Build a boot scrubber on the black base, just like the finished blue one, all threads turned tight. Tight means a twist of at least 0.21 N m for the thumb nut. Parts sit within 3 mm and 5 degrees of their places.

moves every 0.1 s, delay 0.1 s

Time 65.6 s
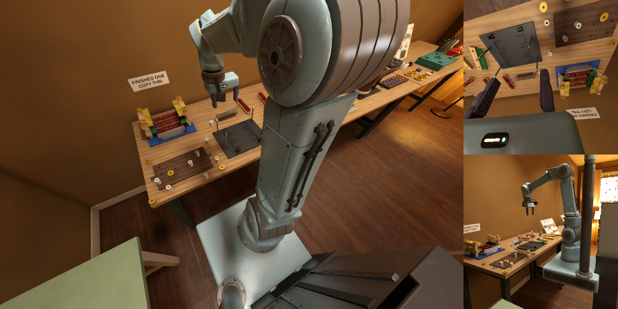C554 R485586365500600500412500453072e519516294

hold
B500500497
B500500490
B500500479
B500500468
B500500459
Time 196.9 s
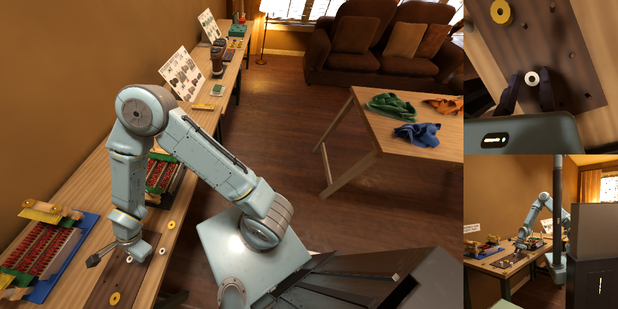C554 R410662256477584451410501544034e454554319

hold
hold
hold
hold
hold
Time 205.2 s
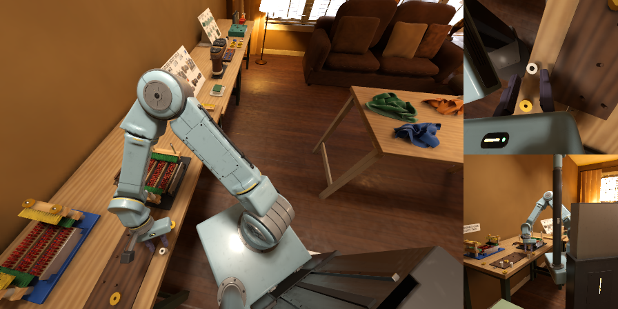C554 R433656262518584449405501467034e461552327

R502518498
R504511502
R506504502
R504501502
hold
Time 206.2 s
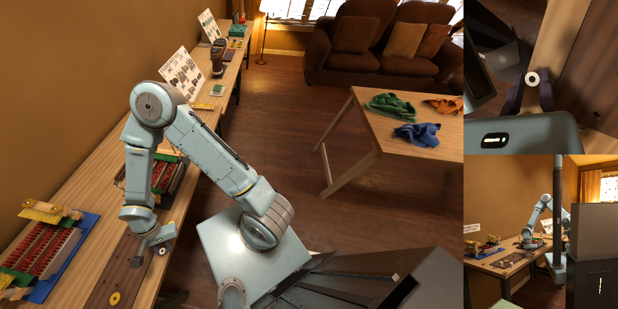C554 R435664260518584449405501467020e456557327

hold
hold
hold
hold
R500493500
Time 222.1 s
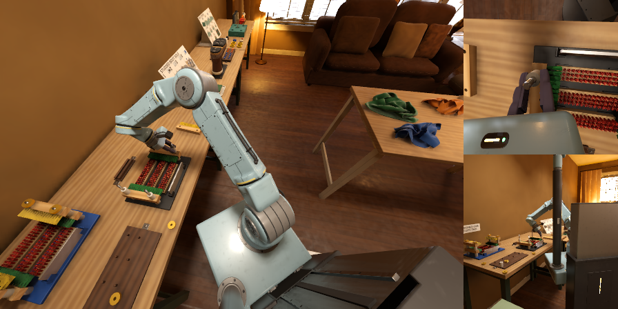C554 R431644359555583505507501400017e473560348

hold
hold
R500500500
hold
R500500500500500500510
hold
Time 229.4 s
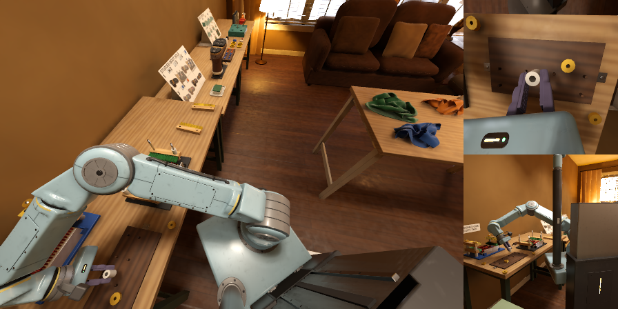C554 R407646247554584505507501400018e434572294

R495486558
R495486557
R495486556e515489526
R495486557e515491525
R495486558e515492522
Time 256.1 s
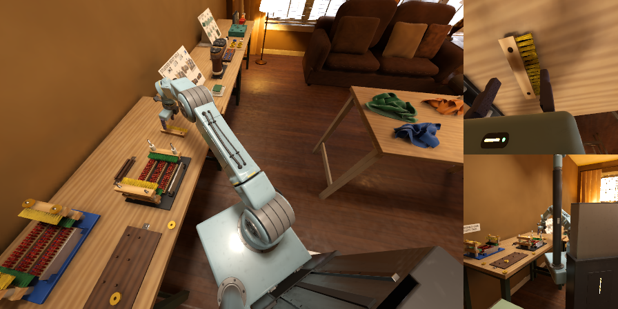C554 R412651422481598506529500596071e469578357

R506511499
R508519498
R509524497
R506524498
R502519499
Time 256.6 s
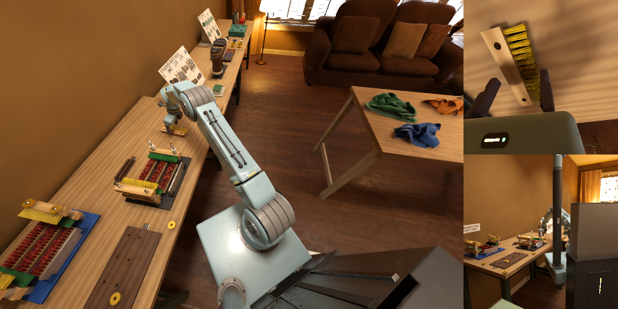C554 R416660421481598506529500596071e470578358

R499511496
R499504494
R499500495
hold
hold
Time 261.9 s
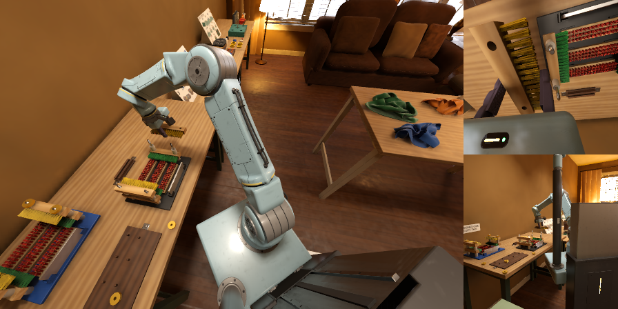C554 R426626367520598497480501402056e486545342

R485501480501499500500
R482501477
R483502477e489503496
R487505482
R491507487
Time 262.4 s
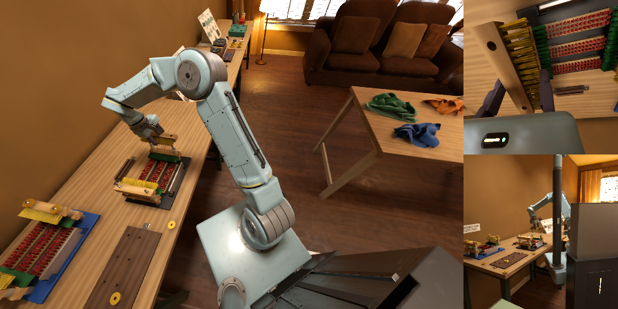C554 R417628356520598498481502402056e480546339

R495507493
R499507498
R500507500500500501500
R500505500
R500502500
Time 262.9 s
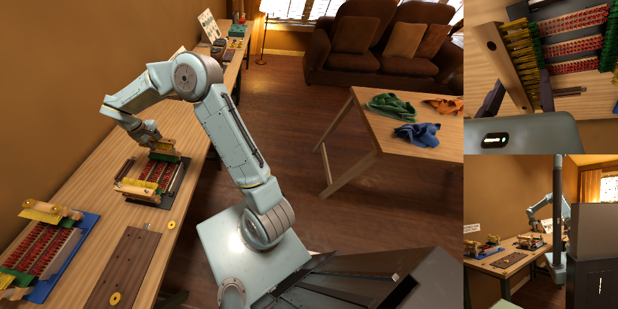C554 R415632353519598498481502402056e478548340

hold
R500500500
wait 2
R500503500
R500508500
R500515500
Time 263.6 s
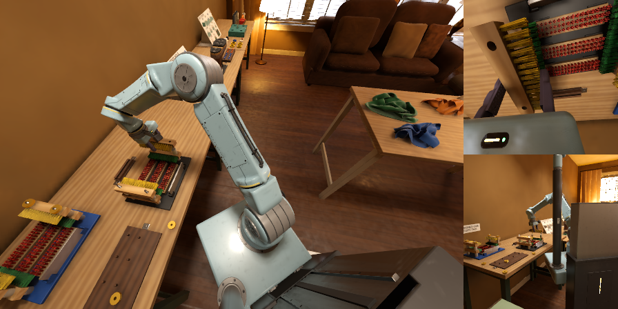C554 R415633353519598498481502402056e478548340

R500518500
R500516500
R500510500
R500505500
hold
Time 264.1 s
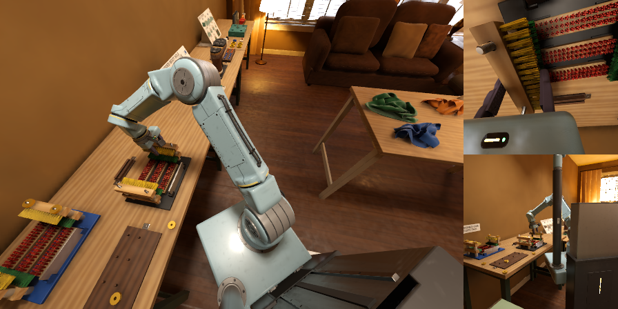C554 R415640354519598498481502402056e476551342

hold
R500500500500500500510
R500500500500500500509
hold
hold
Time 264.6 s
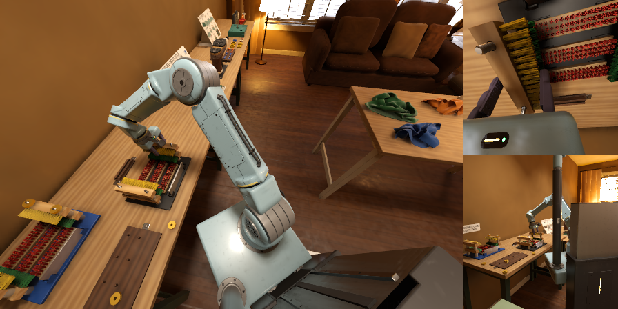C554 R415641353520598498481502402065e476551342

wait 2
R499495498
R499488496
R501475492
R504467487500501501479
R509474471500503502500
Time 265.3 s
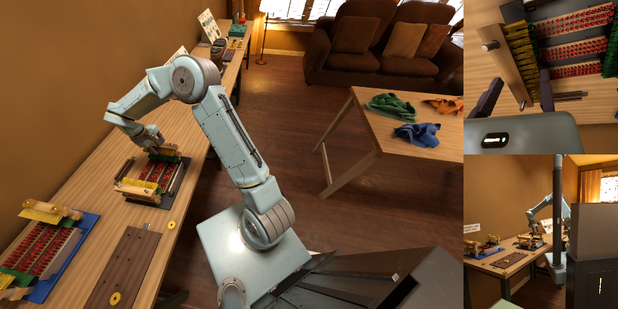C554 R416635352520598498481502402065e477548339

R513487456500505503500e517476481
R514495449501505504500e517478480
R515498448501505504500
R516500448501506504500
R516500448501506504500
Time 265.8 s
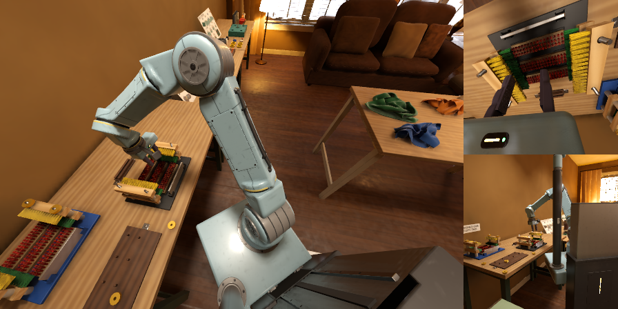C554 R422627329513599498473502404044e485535328

R515500447501505504500
R514503449501505504500
R513517455500505503500
R512531461500504502500e484503492
R510539464500503502500e476507493
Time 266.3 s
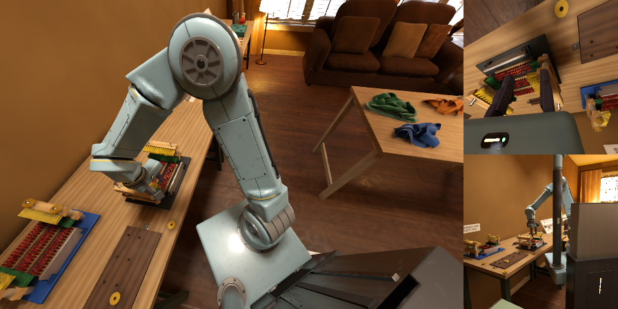C554 R430630301505600499463501407044e488527314

R511539464501503503500e472509487
R510536467501504503500
R509531471501504502500
R506522480
R503513488500501501500
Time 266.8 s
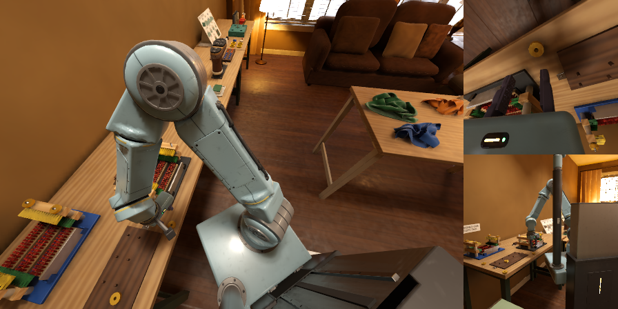C554 R436651282501600500457501410044e474532306

R502506495
hold
hold
hold
R499504500
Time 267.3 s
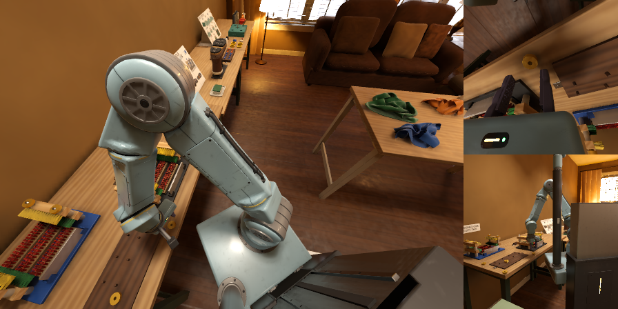C554 R437654279500600500456500410044e470533303

R499509500
R500516500
R500521500
R500520500501500500500
R500515500
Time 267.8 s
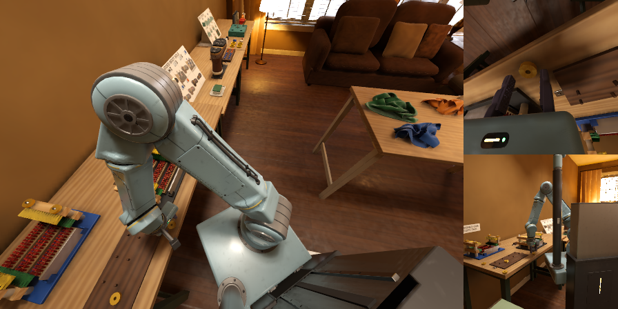C554 R436661279500600500456500410044e465537301

R502508503
R503503507
hold
hold
R500500500500500500460
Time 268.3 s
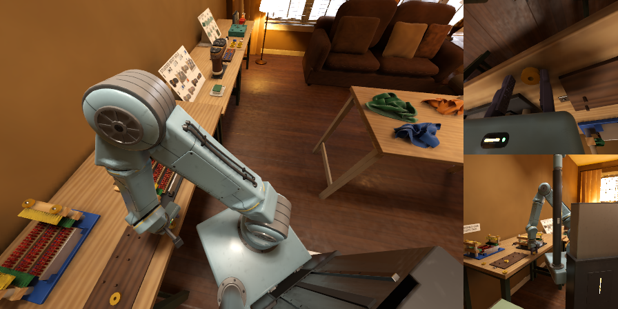C554 R437665281500600501456501410044e461539299

R500500500500500500460
R500500500500500500460
R500500500500500500466
hold
hold
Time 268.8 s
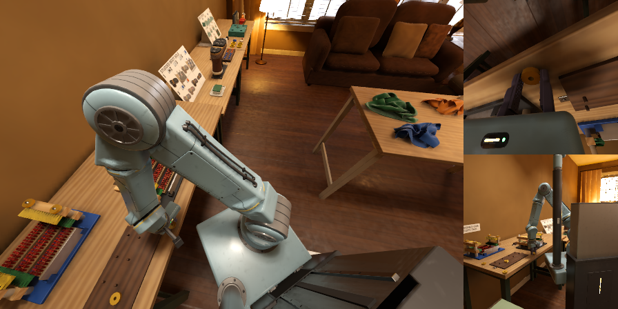C554 R437665281500600501456501410029e461539299

hold
hold
R500494500
R500485501500499500500
R498472508500494500500
R494462516500488500500
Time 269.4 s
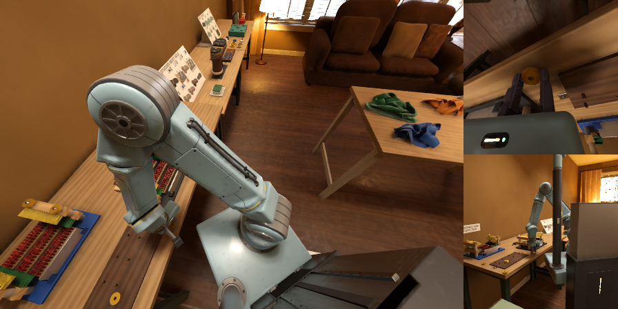C554 R437662281500600501457501410028e464537300

R492459522500482500500
R491460525500479500500
R489463528499476500500e532493525
R488465531499474499500e527497525
R487470535500472500500e522500522
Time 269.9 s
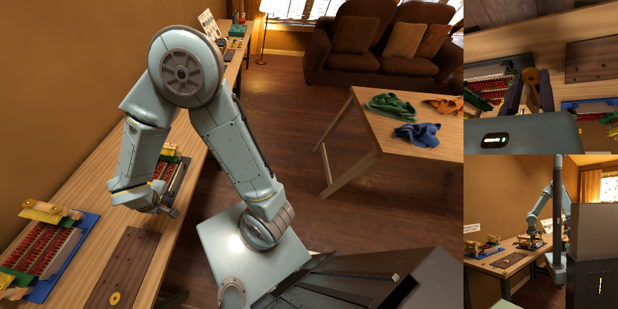C554 R433641293500600501490501401028e483529314

R487477537500469500500
R486484539500467500500
R485491540500467500500
R485495540500467500500
R485496540500467500500
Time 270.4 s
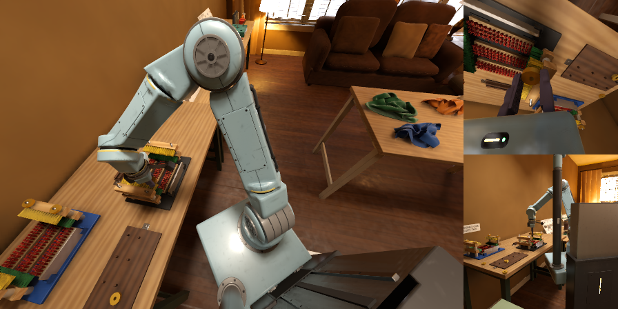C554 R426629313500600501546501411028e491532327

R486497540500467501500
R486497539500467501500
R486497539501467500500
R486497539501466500500
R487497539500467500500e498520523
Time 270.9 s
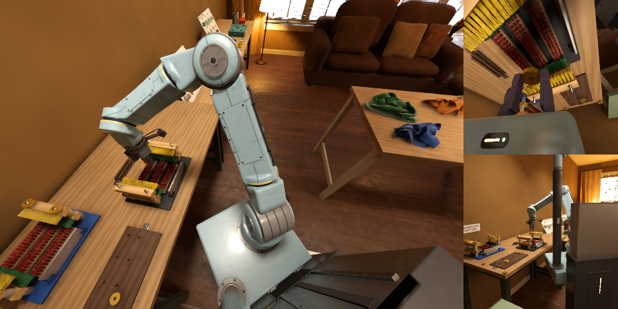C554 R418627335500600501590500456028e491542341

R486497540500467500500
R486497538500468500500
R487497535500470500500
R490498528500476500500
R493500519500484500500
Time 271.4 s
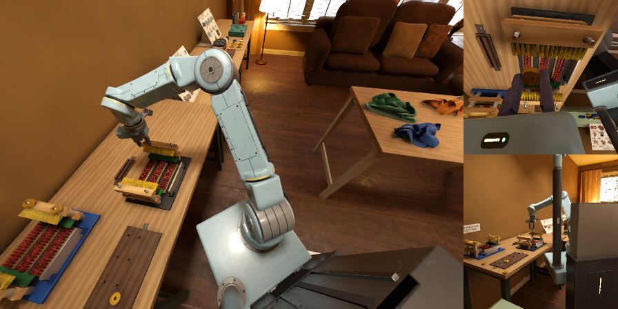C554 R411626354500600500599499510028e488552351

R496500510500491501500
R499500505500496501500
R500500501
hold
hold
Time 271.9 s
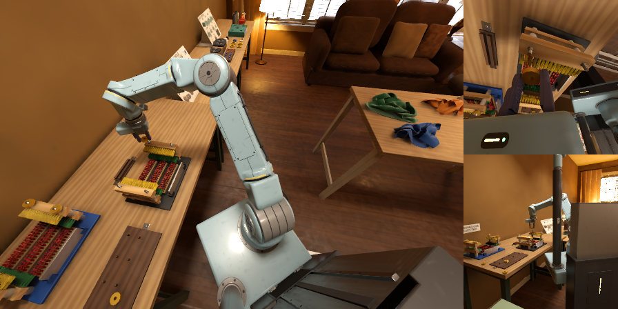C554 R408626362500600500595500532028e487555353

R498501505
R497504511
R497508513500500499500
R497510512
R497508507501499500500
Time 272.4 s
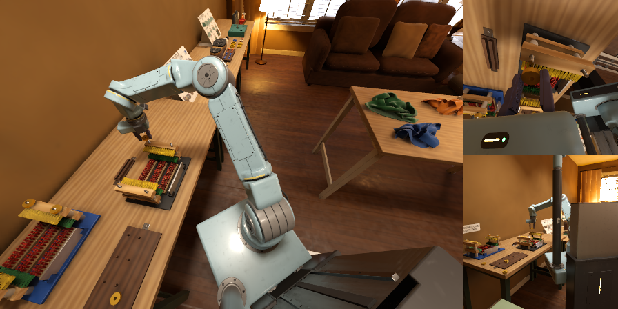C554 R407628366500600500595500532028e485557354

R499504503
R500503500
R500504500
R500505500
R500505500
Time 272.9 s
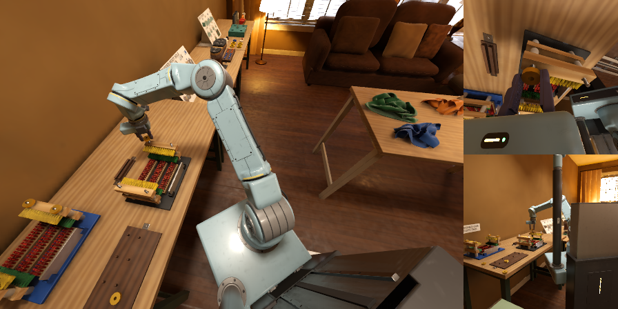C554 R407631368500600501595499532028e484559355

hold
hold
hold
R500503500
R500506499500502500500e500505504
R500506498500513500500
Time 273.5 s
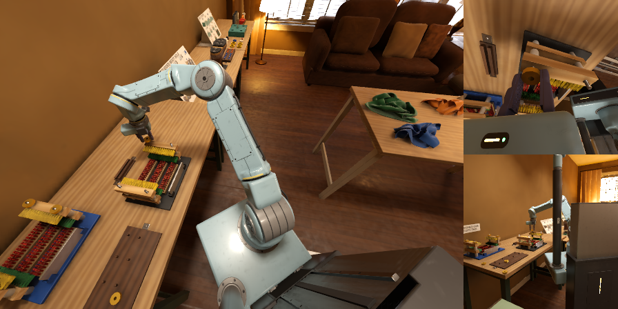C554 R407632368500600501595499532028e484560355

R501504497500525500500
R500502495500538500500e492484482
R499502494500548500500e484473467
R498502494500551500500e482476467
R497501495500550500500
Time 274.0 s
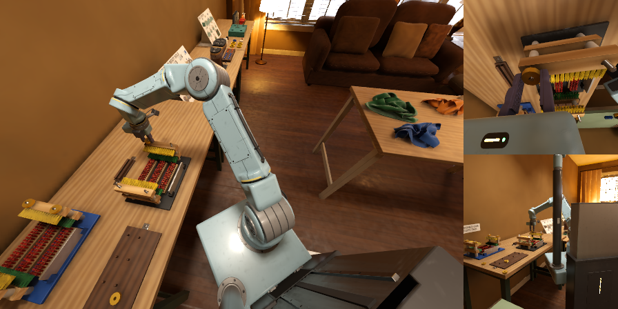C554 R407634366500600500599500486027e481554348

R496501495500550499500
R496501496500552499500
R495501497500553499500
R494501498500553500500
R494501499500553500500
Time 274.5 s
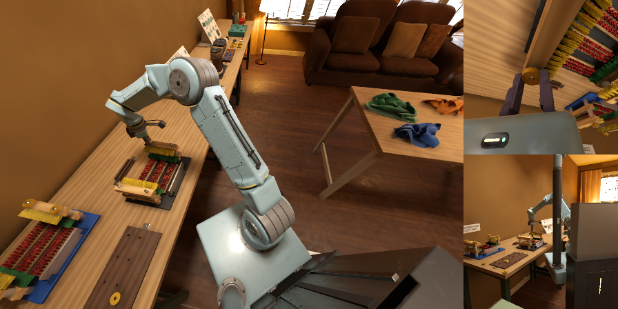C554 R404634363500600501534501406027e474549339

R494501500500554500500
R494501501500555500500
R494501503500555500500
R495501504500555500500e489503493
R496501505499556500500
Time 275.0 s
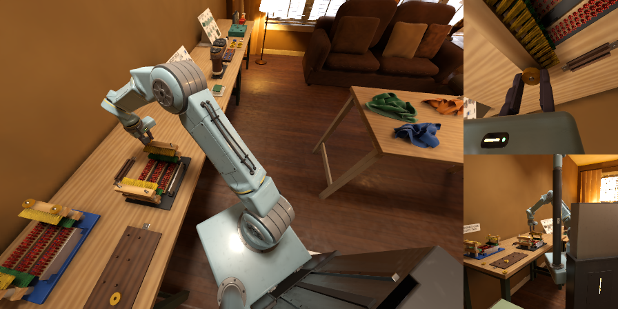C554 R401634364500600501437501423027e468549332

R497501506500557500500
R498501506500558500500
R500501506500557500500
R501501506500557500500
R502501506500559500500
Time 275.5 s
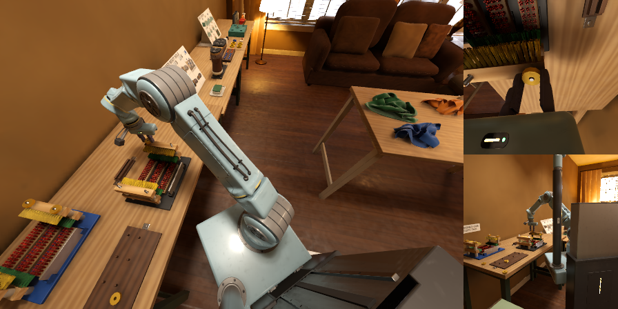C554 R400634367501600501400501509027e462550327

R504501505500558500500
R505501504500558500500
R506501503500558500500
R506501502500557500500
R506501500500557500500e495499488
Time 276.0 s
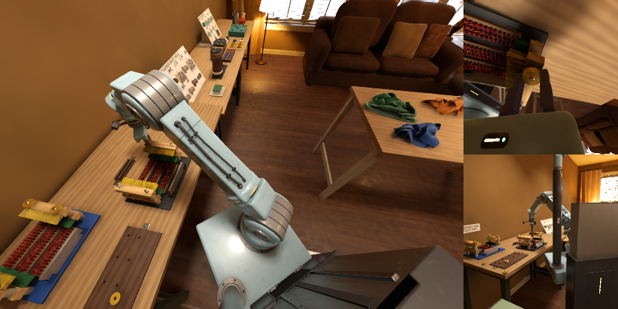C554 R403634370501600500475500597027e458550320

R506501499501556500500
R505501499501547500500
R503501499500534500500
R502501500500519500500
hold
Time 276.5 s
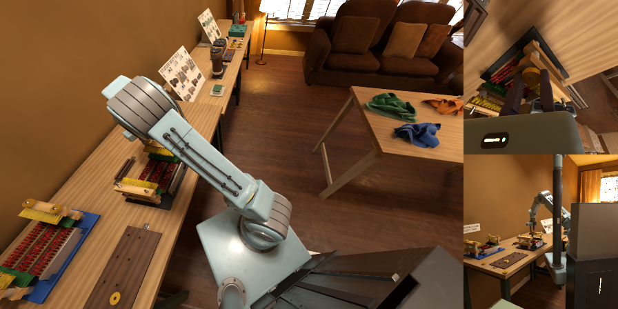C554 R406634369500600500563500578027e454550313

hold
R500500500500500500500
hold
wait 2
R500500500500500500514
hold
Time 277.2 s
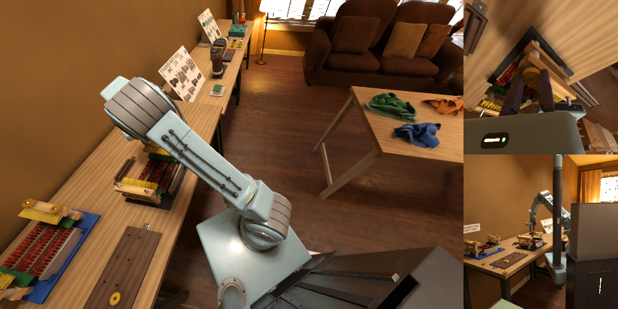C554 R406634369500600500567500574027e454550312

hold
hold
R500500500500499500500
R499500503500488500500
R499499507500472500500
